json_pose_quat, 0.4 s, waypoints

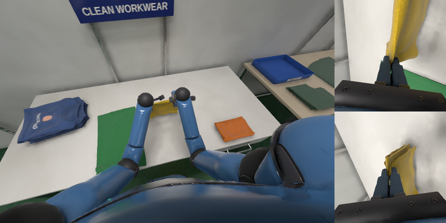R 596 -169 983, 54 0 -84, -84 1 -54, 8. L 597 8 983, 54 0 -84, -84 0 -54, 8. Base. Head -12 55. Camera 101 -15 1596, 56 -12 -82, -21 -98 0
{"right": {"position": [0.596, -0.169, 0.983], "rotation": [0.202, -0.677, 0.680, -0.199], "gripper": 0.008}, "left": {"position": [0.597, 0.008, 0.983], "rotation": [0.201, -0.677, 0.679, -0.200], "gripper": 0.008}, "base": [0.000, 0.000, 0.000], "head": [-0.211, 0.961]}

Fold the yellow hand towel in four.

{"right": {"position": [0.585, -0.170, 0.967], "rotation": [0.201, -0.678, 0.678, -0.200], "gripper": 0.005}, "left": {"position": [0.585, 0.009, 0.967], "rotation": [0.202, -0.678, 0.678, -0.201], "gripper": 0.005}}
